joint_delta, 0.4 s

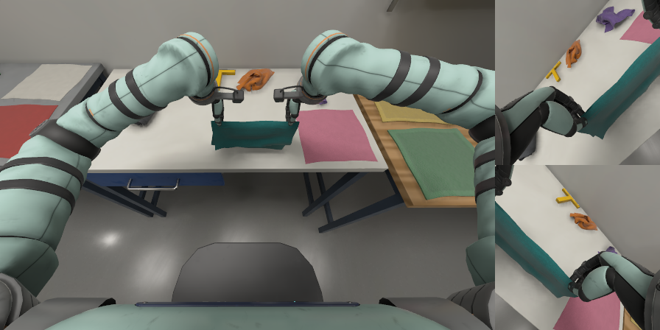R joints 85 58 -61 117 102 -109 111, 493 -121 964, -19 0 -98, 98 0 -19, 0, tips 14 36 102, 18 48 104, 3 48 104. L joints 74 40 -44 113 104 -135 121, 494 79 962, -18 0 -98, -98 0 18, 0, tips 14 -35 102, 18 -48 104, 4 -49 104. Torso joints 202. Base. Head 0 50. Camera 159 0 1305, 50 0 -87, 0 -100 0

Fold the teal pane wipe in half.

R479469498429496517444500t501508497i499493497m500498499 L476467515427477515434499t500491496i499508497m500502499 B500500500
